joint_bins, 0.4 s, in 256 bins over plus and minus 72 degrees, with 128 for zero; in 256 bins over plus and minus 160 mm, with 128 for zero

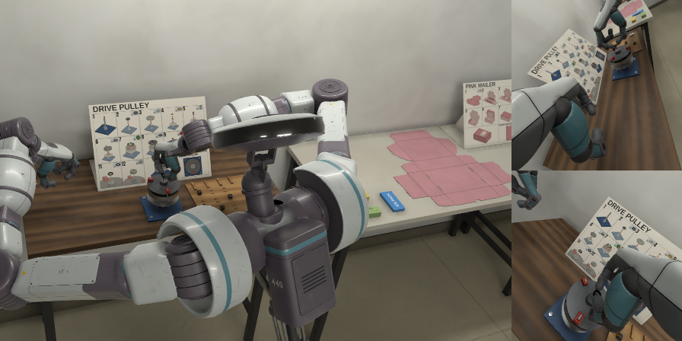R joints 126 48 -106 126 49 -71 89, 671 -95 141, 2 6 -100, 100 0 2, 3, tips 24 39 133, 27 72 136, 9 54 86. L joints 85 42 -43 87 90 -84 -44, 784 217 151, -1 0 -100, -22 98 0, 17, tips 25 -32 134, 26 -84 135, 9 -55 93. Torso joints 429. Camera -622 759 1326, 58 -57 -59, -62 -77 13

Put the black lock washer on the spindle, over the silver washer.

126 127 126 127 124 130 130 0 128 128 128 128 128 128 128 128 127 127 128 128 128 128 128 128 37 128 128 128 128 128 128 128 128 128 130
